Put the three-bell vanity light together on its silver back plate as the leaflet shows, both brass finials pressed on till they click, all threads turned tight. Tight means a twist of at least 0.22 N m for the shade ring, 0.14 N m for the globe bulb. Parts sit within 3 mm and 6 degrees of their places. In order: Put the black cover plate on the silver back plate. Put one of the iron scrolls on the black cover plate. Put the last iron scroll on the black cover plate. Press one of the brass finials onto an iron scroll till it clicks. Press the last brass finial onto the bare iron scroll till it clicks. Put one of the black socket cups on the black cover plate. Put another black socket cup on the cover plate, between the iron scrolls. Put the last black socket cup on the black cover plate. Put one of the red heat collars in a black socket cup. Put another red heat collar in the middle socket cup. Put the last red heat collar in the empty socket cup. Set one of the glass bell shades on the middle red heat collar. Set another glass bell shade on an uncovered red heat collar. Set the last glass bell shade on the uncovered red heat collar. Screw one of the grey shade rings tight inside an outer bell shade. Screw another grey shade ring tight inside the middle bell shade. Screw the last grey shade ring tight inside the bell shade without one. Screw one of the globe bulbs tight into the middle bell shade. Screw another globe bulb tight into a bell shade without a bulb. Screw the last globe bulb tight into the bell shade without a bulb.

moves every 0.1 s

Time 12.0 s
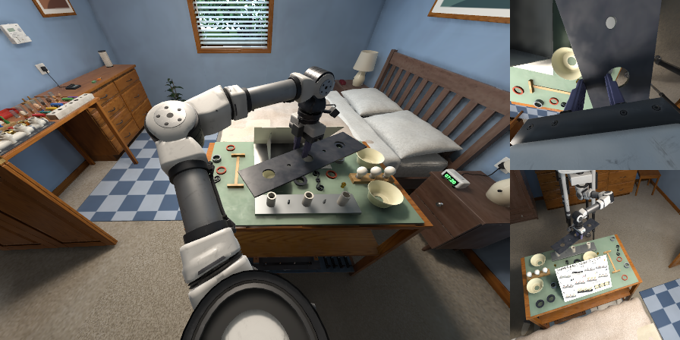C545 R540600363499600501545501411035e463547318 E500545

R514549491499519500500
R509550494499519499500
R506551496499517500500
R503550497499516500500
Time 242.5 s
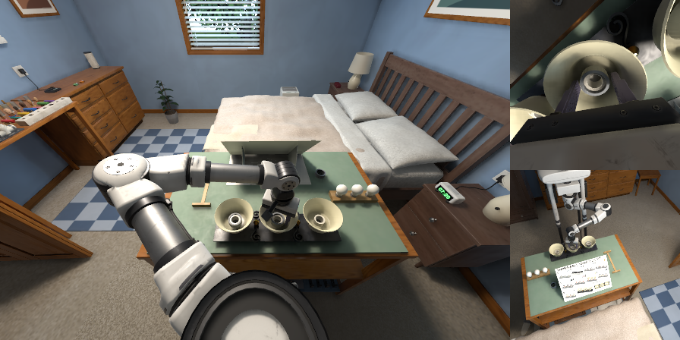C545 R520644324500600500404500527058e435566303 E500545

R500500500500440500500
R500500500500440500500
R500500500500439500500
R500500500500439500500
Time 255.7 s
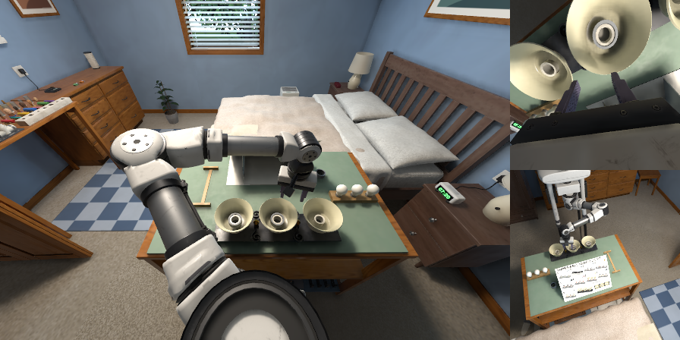C545 R535625338501600506402500518058e448555312 E500545

R548491547506457500500
R549495548507457501500
R548498548507458501500
R548501547506460502500
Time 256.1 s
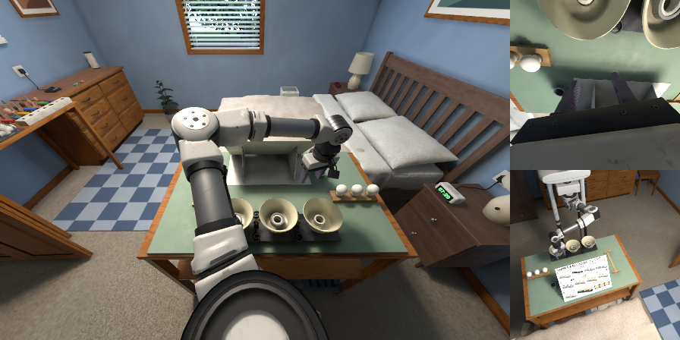C545 R554622358494599513408500460058e473551324 E500545

R547504547505462503500
R546509548505469503500
R545515548504476502500
R541524547502486501500
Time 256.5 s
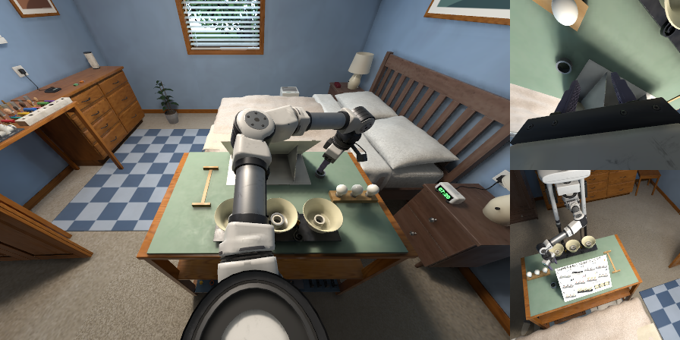C545 R573625377484598513435500424058e502556330 E500545

R537533545
R527543540
R517551533
R507548523
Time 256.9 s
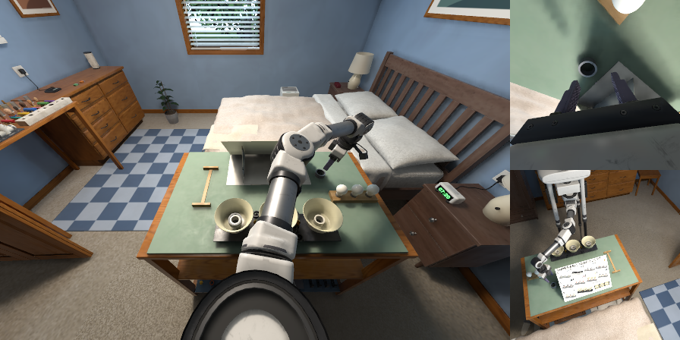C545 R584640393483598512440499420058e526572329 E500545

R500539513502500501500
R497523507
hold
R499502501
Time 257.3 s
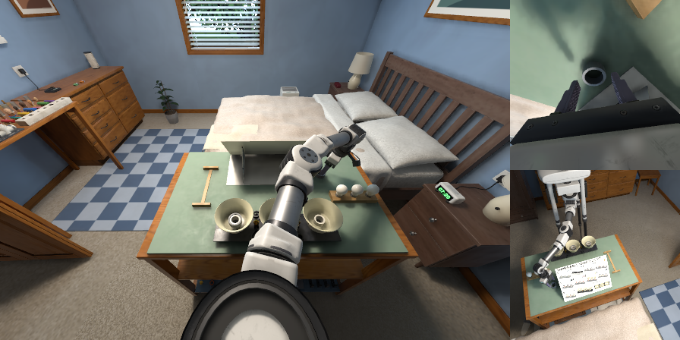C545 R584651397482597514440500420058e530579328 E500545

hold
hold
hold
R499506503
R497511506
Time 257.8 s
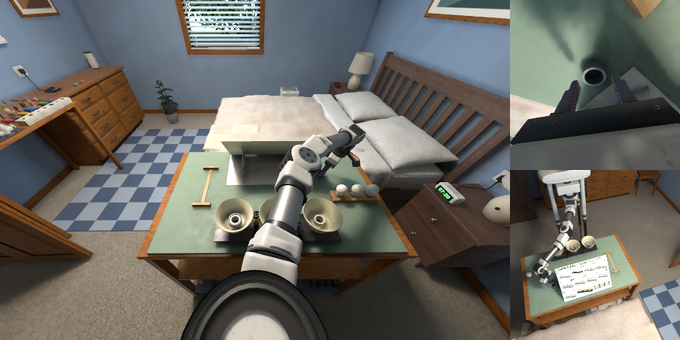C545 R584651397482597514440500420058e530579328 E500545

R496517505
R496518504
R497515502
R498510502
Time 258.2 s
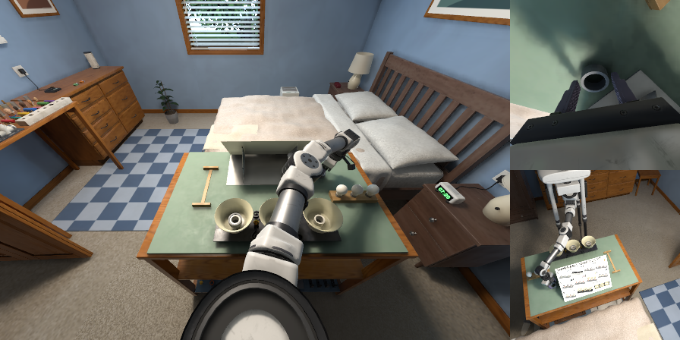C545 R583658399482597514440500420058e532584327 E500545

R499504501
hold
hold
hold
R500500500500500500460
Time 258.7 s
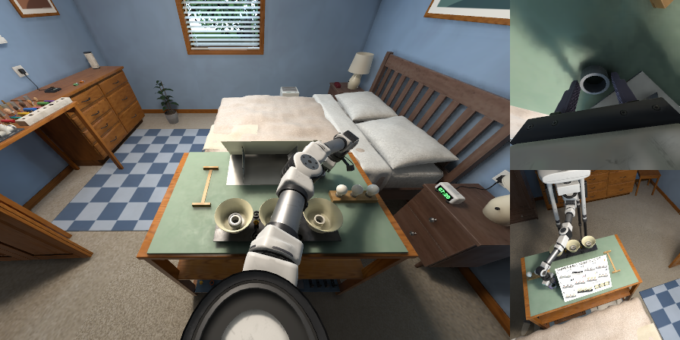C545 R582659399482597514440500420058e532584327 E500545

R500500500500500500460
R500500500500500500460
R500500500500500500460
R500500500500500500490
R500500500500500500490
R500489500500498500490
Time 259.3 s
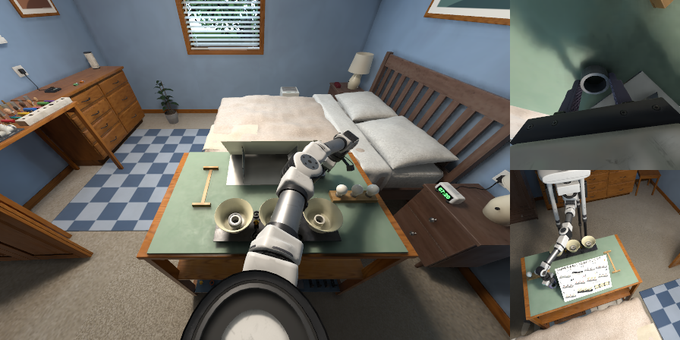C545 R582659399482597514439500420049e532584327 E500545

R500471500500493500500
R499452499500486499500
R499441496499479499500
R498437494499473500500
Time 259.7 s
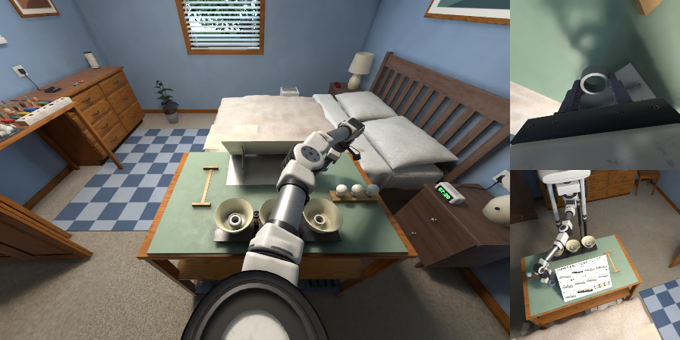C545 R582643399481598511455501411049e532576327 E500545

R498436492499470501500
R496437489500468501500
R495437485500466500500
R493439479500464500500
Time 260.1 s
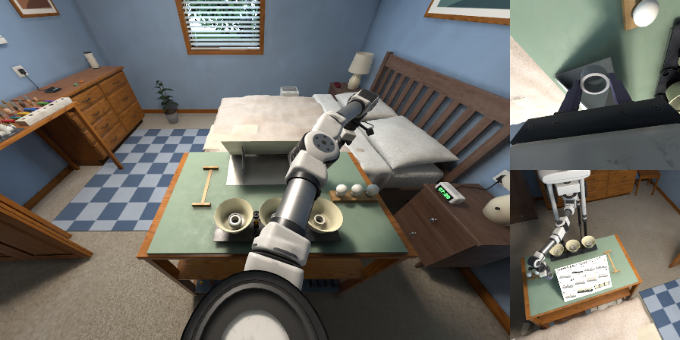C545 R581617394478598501498500400049e536565325 E500545

R491442473499462500500
R488453465499462500500
R485468457499464500500
R481481449499464501500
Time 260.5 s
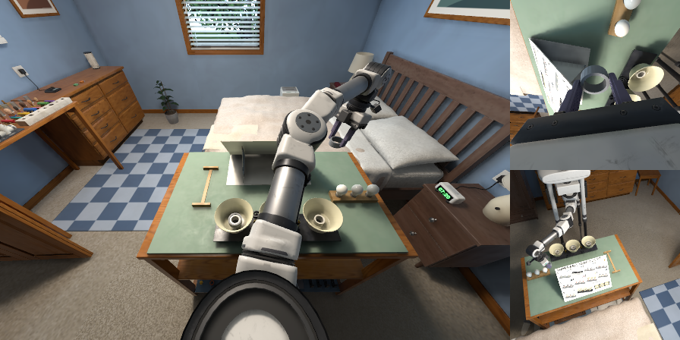C545 R577597381481598490548501412049e522552326 E500545

R480491443499462500500
R480497439499461500500e436479498
R479500437498460500500e439479492
R479503437498460500500e442489492
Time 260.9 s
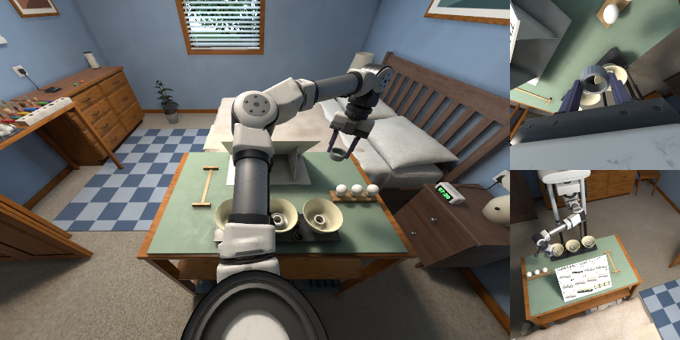C545 R569595357488598482586501450049e497543325 E500545

R480507438498461500500e443504494
R481515442499462499500e447513495
R484529450499464499500e452525498
R487543459499466499500e461527498
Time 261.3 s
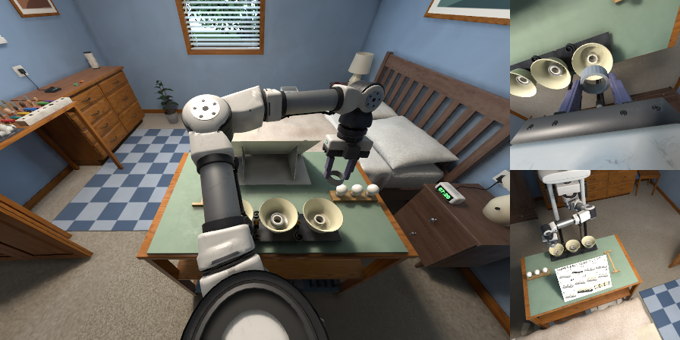C545 R562601334500598479600500501049e475547323 E500545

R492555470499468499500e471523498
R495560480499470500500
R497558489499474500500
R499552494500479500500
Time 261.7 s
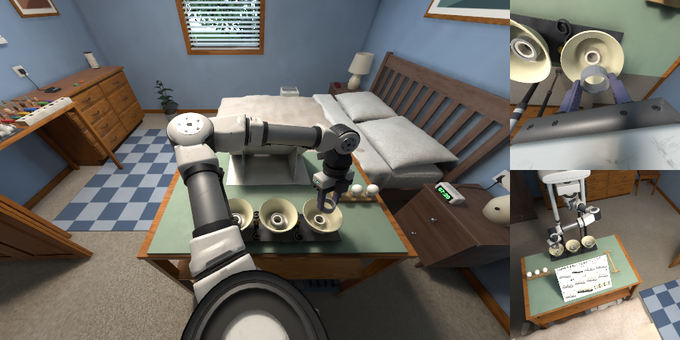C545 R559624324509598480591501542049e466555322 E500545

R499539498500486499500
R500524499500492499500
R500511500
hold
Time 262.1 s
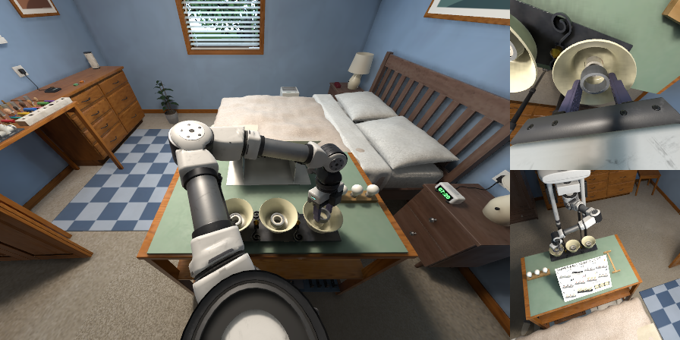C545 R559635324512597481584500554049e465559323 E500545

hold
hold
R500501501
R499503501
R499504501
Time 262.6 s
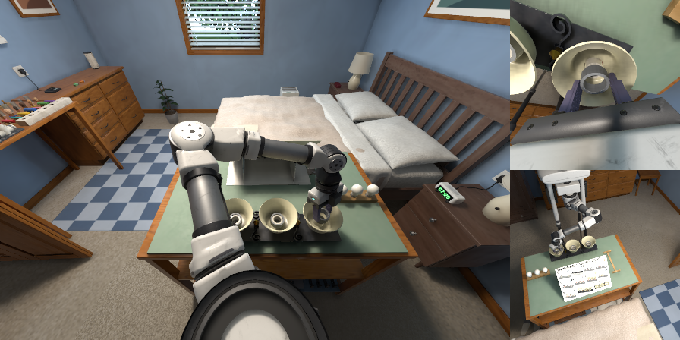C545 R559636324512597481584500554049e465559323 E500545

R500505500
R500505500
R500506500
R500505500
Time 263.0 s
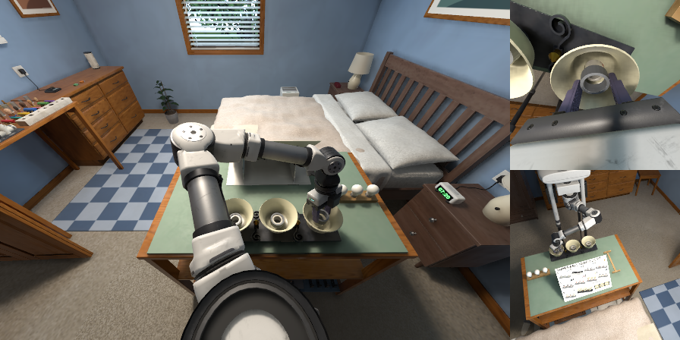C545 R559638324512597481584500554049e465560323 E500545

R500505500
R500505500
R500506500
R500506500
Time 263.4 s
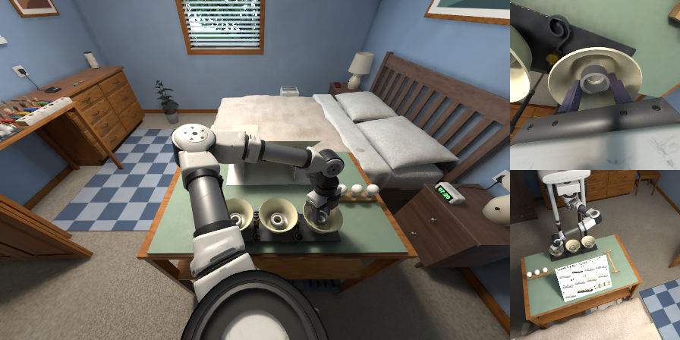C545 R559641324512597481584500554049e466561324 E500545

R500506500
R500505500
R500505500
hold
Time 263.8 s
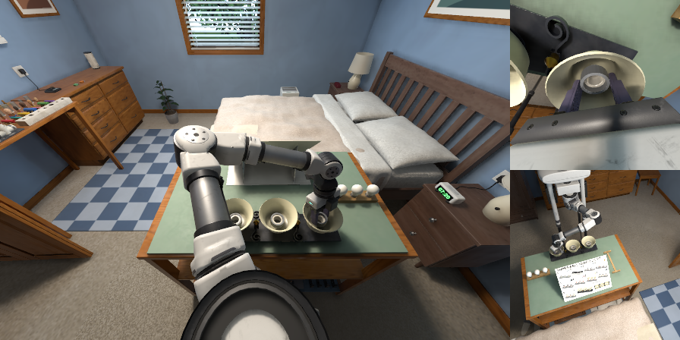C545 R559643324512597481584500554049e466562324 E500545

R500502500
R500500500
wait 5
R500500500500500500510
hold
hold
hold
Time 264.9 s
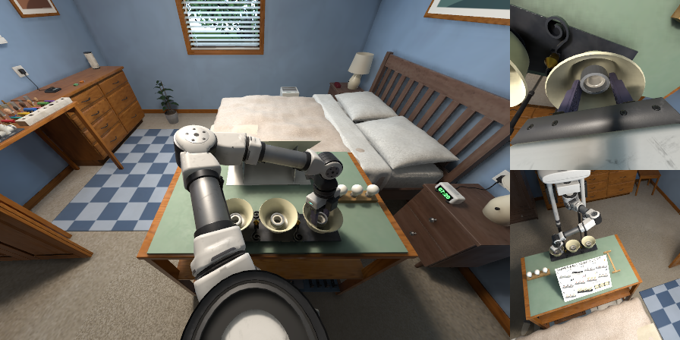C545 R559643324512597481584500554058e466562324 E500545

hold
hold
R500500501503489503500
R500500501507470507500
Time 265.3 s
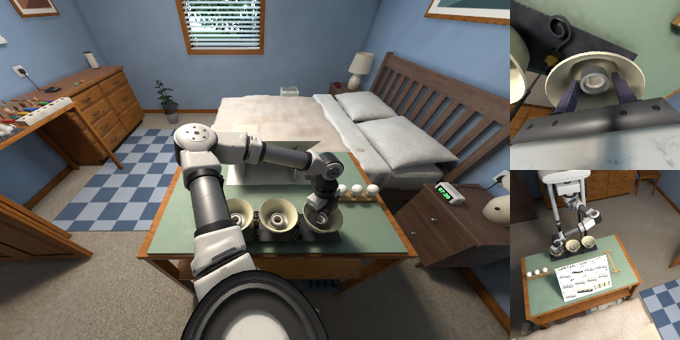C545 R559643324512598483581500558059e466561324 E500545

R500500501509456511500
R500499501509451514500
R500499501506460512500
R500499500503478506500
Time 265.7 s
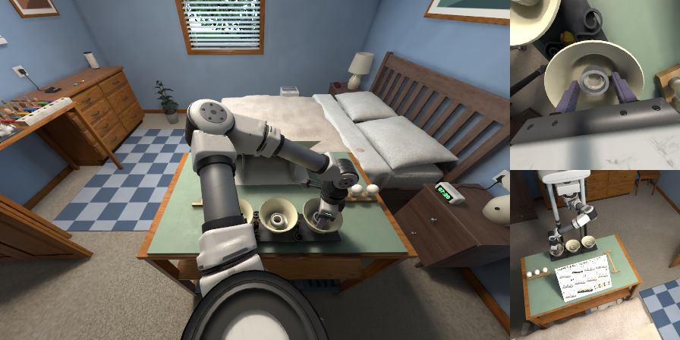C545 R559643325499600499530501595059e476548324 E500545

hold
hold
hold
R500500500500500500460
R500500500500500500460
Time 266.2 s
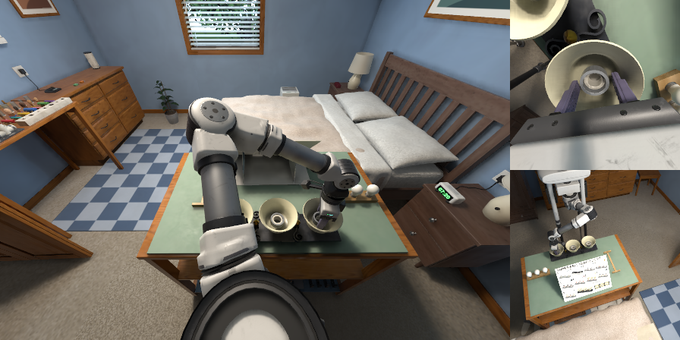C545 R559642325499600499528501596058e477547324 E500545

R500500500500500500460
R500500500500500500460
R500500501500500500490
R500500501500500500490
R500500501500513500490
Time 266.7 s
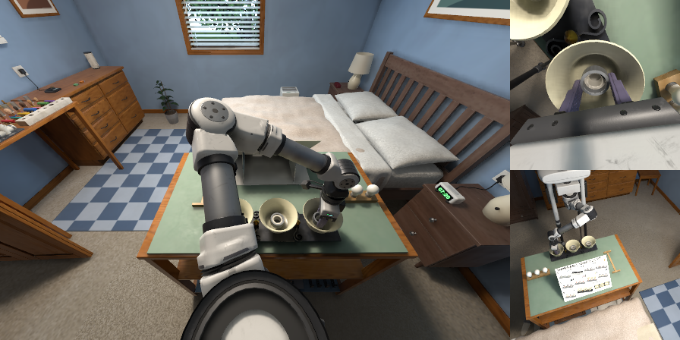C545 R559642325499600499528501596048e477547324 E500545

R500501501500535500500
R500501501500552499500
R500501501500558499500
R500501501500559499500
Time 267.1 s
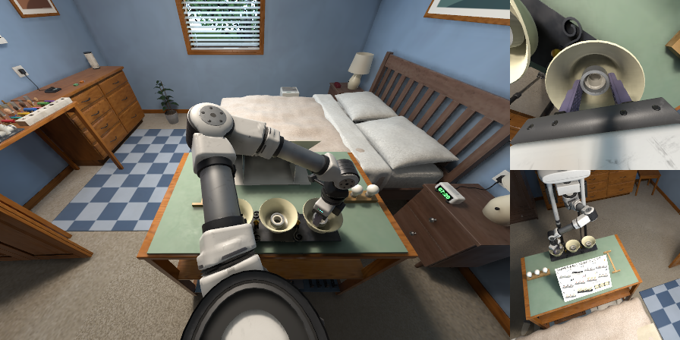C545 R559642325499600499578501563048e476550324 E500545

R500501501500559499500
R500502501500560499500
R500502501500560499500
R500502501500559499500
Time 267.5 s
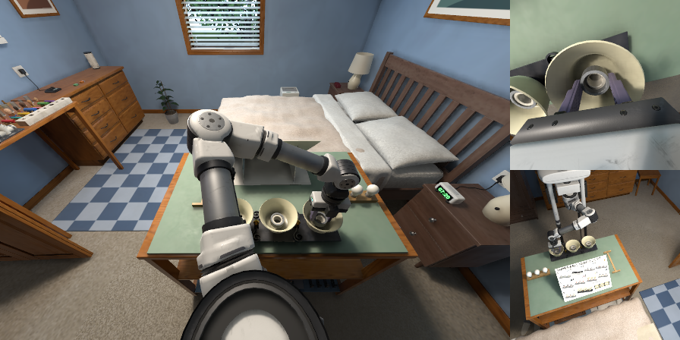C545 R559643325499600499599501485048e475554325 E500545

R500502501500559499500
R500502501500559499500
R500502501499559499500
R500502501499559499500
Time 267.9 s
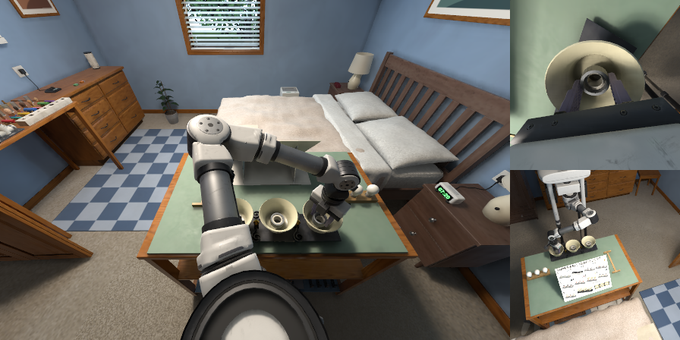C545 R559643325499600500556501417048e474557326 E500545

R500502501499559499500
R500502501499560499500
R500502501499560499500
R500502501499559500500
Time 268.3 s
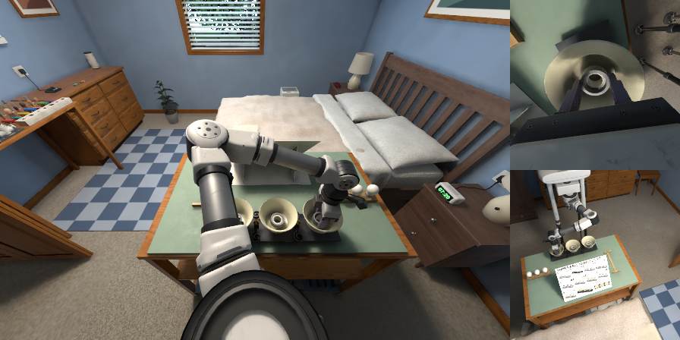C545 R559643325500600500476500403048e472560326 E500545

R500502501500559500500
R500502501500559500500
R500502501499559500500
R500502501499559500500
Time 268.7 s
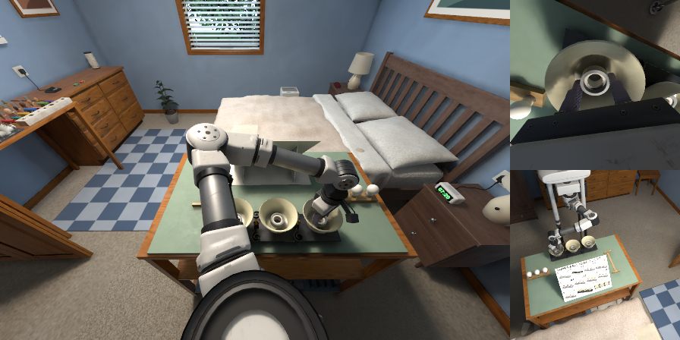C545 R559643325500600499413499451048e472563327 E500545

R500502500500560499500
R500502500500560499500
R500502500500559499500
R500502500500559500500
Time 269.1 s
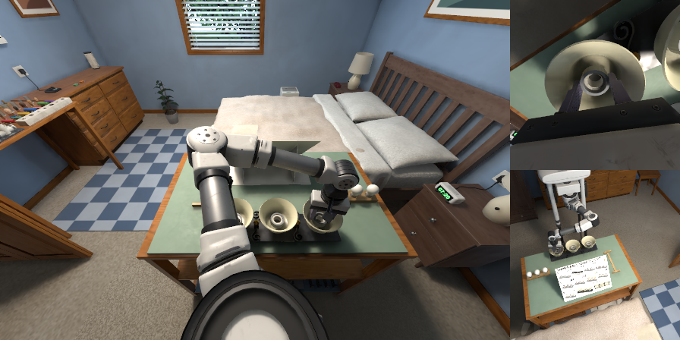C545 R559643325500600499405500532048e472565327 E500545

R500502501500559499500
R500502501499560499500
R500502501499559500500
R500502500500547500500
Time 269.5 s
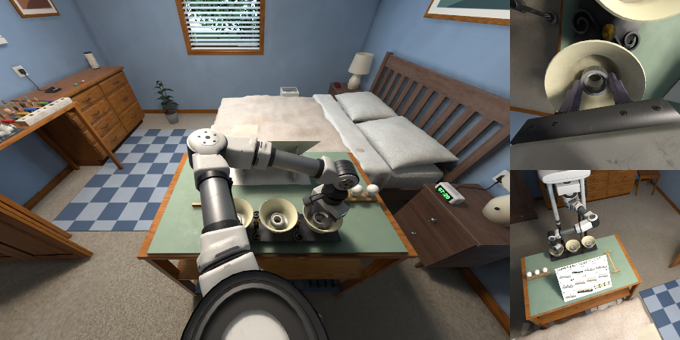C545 R559643325499600499459500591048e472566327 E500545

R500501500500525500500
hold
hold
hold
R500501501500500500510
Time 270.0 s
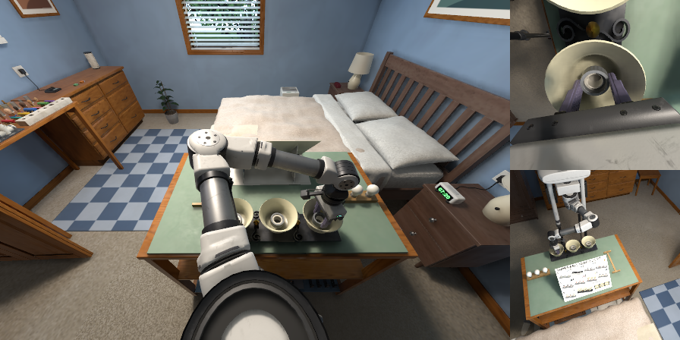C545 R559643325499600499480500598048e472567327 E500545

hold
hold
hold
hold
R500500499
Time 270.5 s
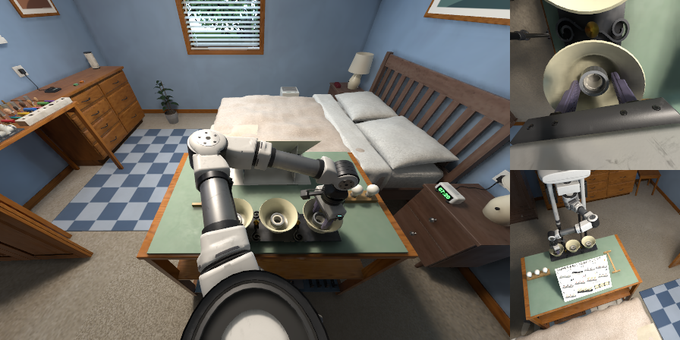C545 R559643325499600499480500598058e472567327 E500545

R500500499500488500500
R500500500500466500500
R500500500500449500500
R500500500500442500500
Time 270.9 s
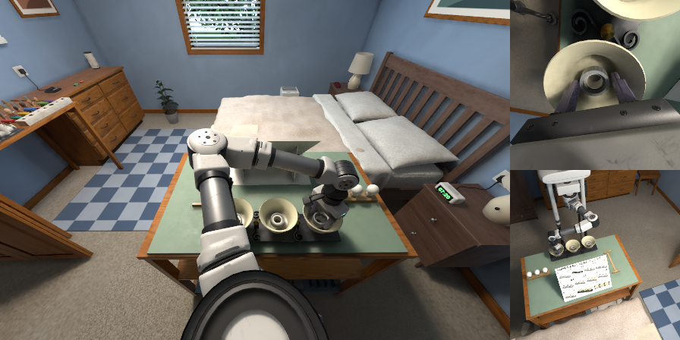C545 R559643325499600499443500582058e472566327 E500545

R500500500500441500500e500501500
R500500500500441500500
R500500500500441500500
R500500500500441501500
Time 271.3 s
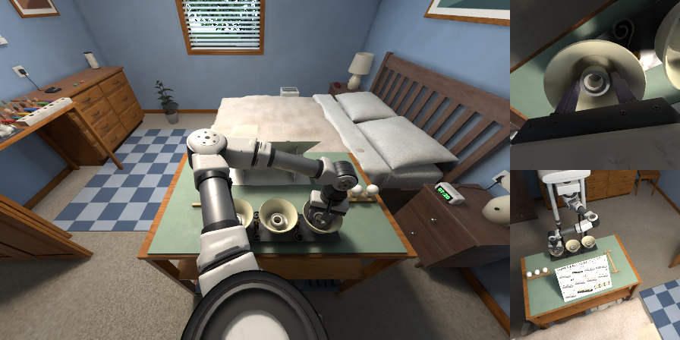C545 R559644325500600499401500514058e471566327 E500545

R500500500500441501500
R500500500500441501500
R500500500500441500500
R500500500500441500500
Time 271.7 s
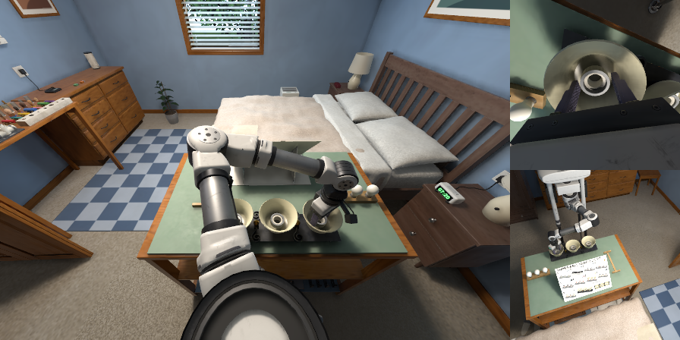C545 R559644325500600499423499436058e472564327 E500545

R500500500500441500500
R500500500500441501500
R500500500501441501500
R500500500501441501500
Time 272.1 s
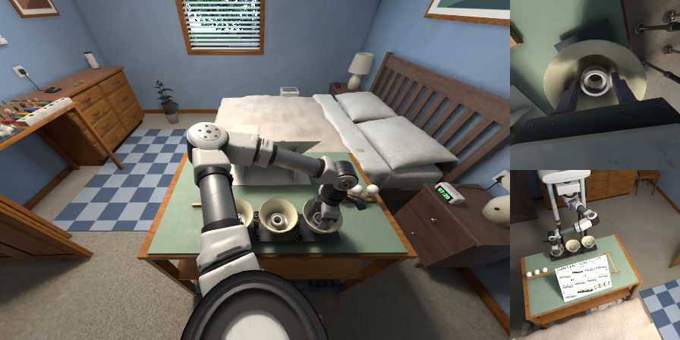C545 R559644325500600499495499400058e473561326 E500545

R500500500500442500500
R500500500500442500500
R500500501500441500500
R500500500501441501500
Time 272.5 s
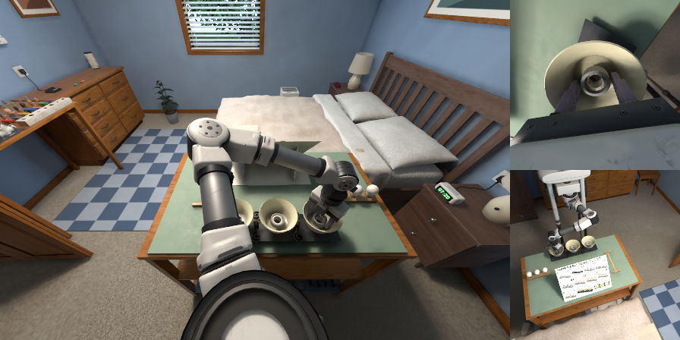C545 R559644325500600499570500428058e473559326 E500545

R500500500500441501500
R500500499500441500500
R500500500500453500500
R500500500500476500500
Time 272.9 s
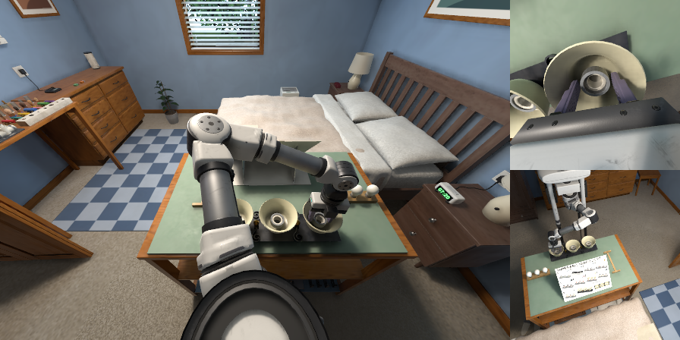C545 R559644325500600499600500498058e474556326 E500545

R500500500500493500500
R500500500
hold
R500500500500500500460
R500500500500500500460
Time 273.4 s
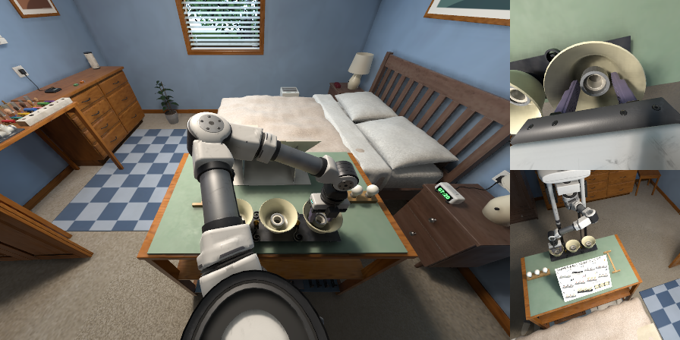C545 R559644325500600499600500505058e474555326 E500545

R500500500500500500460
hold
R500500500500500500460
R500500500500500500490
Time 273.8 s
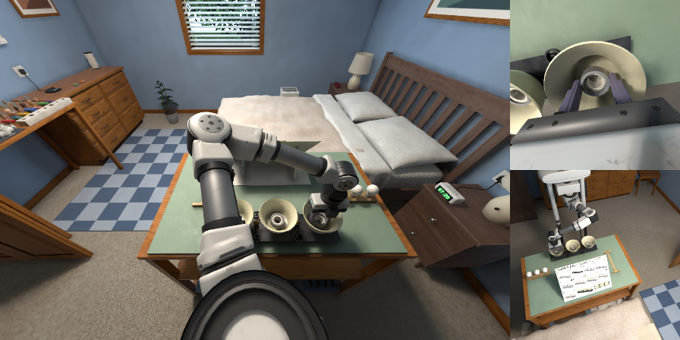C545 R559644325500600499600500505049e474555326 E500545

R500500500500513500490
R500500500500535500490
R500500500500552500500
R500500500500558500500
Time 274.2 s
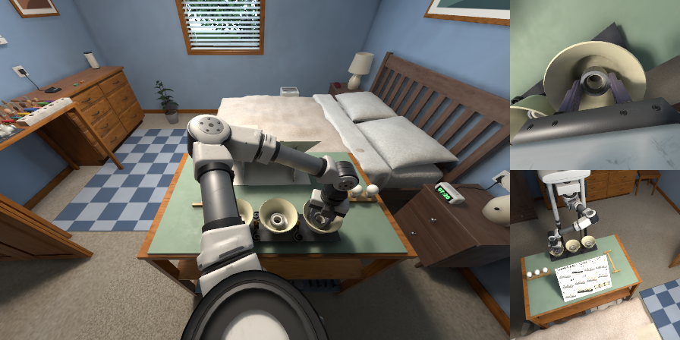C545 R559644325499600500593500464049e474557326 E500545

R500500500500559499500
R500500500500559499500
R500500500500559499500
R500500500499559499500
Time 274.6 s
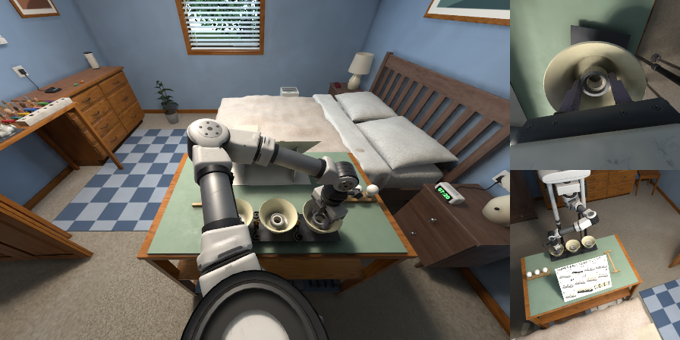C545 R559644325500600500527500404049e473559326 E500545

R500500500499560500500
R500500501499560500500
R500500501499559500500
R500501501499559500500
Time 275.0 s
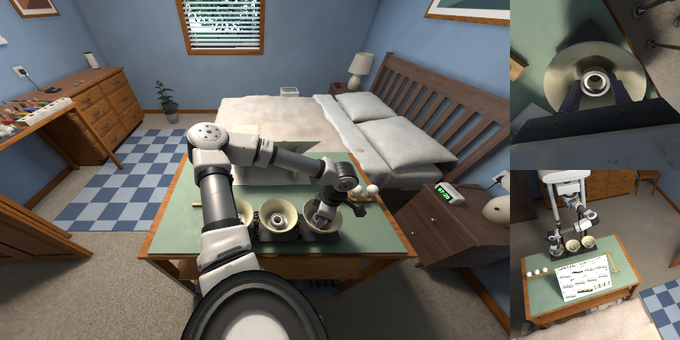C545 R559644325500600500447500415049e473562327 E500545

R500501501499559500500
R500501501499559500500
R500501501499559500500
R500501501499559500500
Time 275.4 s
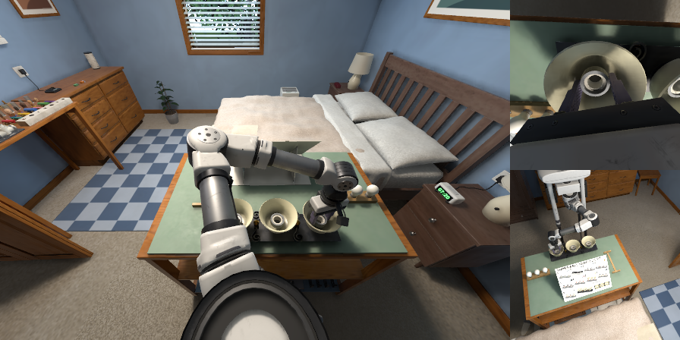C545 R559644324500600499402500483049e472564327 E500545

R500501501500559500500
R500501501500559500500
R500501501500560499500
R500501501500560499500
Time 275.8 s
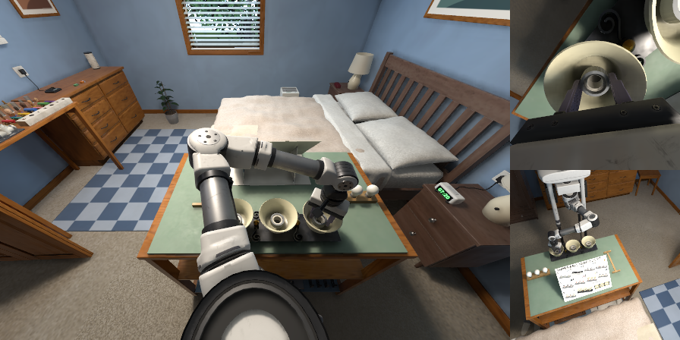C545 R559644325499600499421500561049e472566327 E500545

R500501501500559499500
R500501501499559499500e498507500
R500501501499547499500
R501501501499525499500
